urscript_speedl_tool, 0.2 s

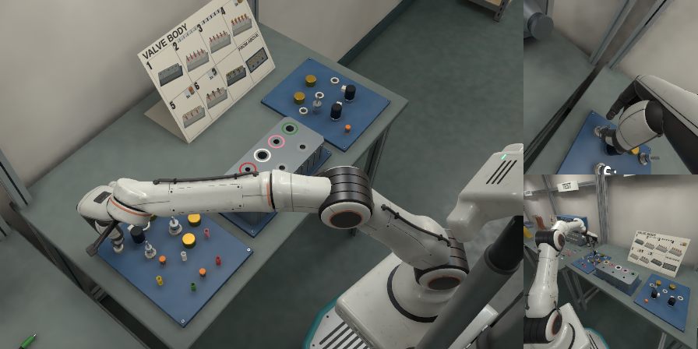R -367 1141 639, 1 100 0, -78 1 62, 10, tips 22 44 177, 22 89 178, 9 62 105, -14 57 94, -31 55 85. Base. Camera 1224, 0 81 59, 100 0 0

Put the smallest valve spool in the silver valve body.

speedl(in_tool([-0.025, 0.001, 0.011, 0.00, 0.00, 0.00]), a=5)
rq_move(235)
set_thumb([0.000, 0.000, 0.000])
set_index([0.000, 0.000, 0.000])
set_middle([0.000, 0.000, 0.000])
set_ring([0.000, 0.000, 0.000])
set_little([0.000, 0.000, 0.000])
set_base([0.000, 0.000, 0.00])
